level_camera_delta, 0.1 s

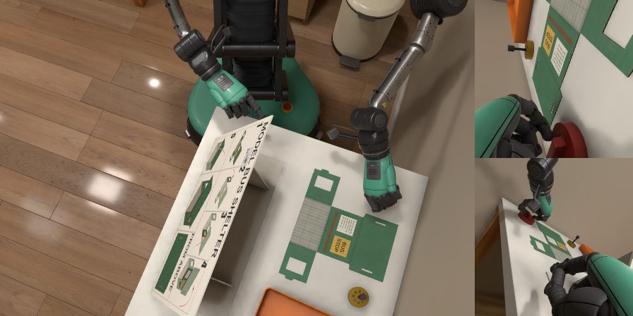R -23 1004 456, 29 90 -31, 61 -43 -67, 0, tips 33 78 94, 28 106 124, 6 40 64, -10 38 59, -22 38 55. L 323 1031 241, 61 77 -21, 32 0 95, 15, tips 18 -26 107, 17 -67 108, 6 -43 71, -10 -40 63, -22 -40 57. Base. Camera 1049, -4 95 32, 100 5 0

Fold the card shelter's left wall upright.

R500500500t500500500i500505498m500501500r500500500l500500500 L499498501500500500501t499501500i499498500m500500502r500500501l500500501 B500500500
